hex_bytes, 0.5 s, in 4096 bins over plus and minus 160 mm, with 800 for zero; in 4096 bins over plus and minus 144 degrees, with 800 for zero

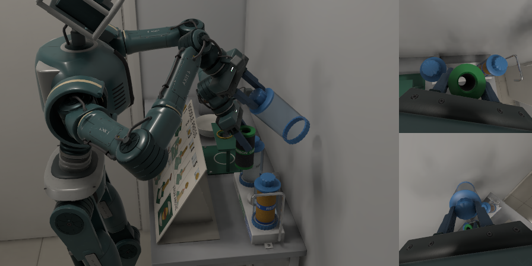R 135 570 1110, 72 69 10, -38 50 -78, 43. L 142 816 1289, 56 82 -10, -17 0 -99, 57. Base. Camera 1070, 0 52 85, 100 1 0

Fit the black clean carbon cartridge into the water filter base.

800800800800800800B5D79C857C3B82D8007C192D800800800
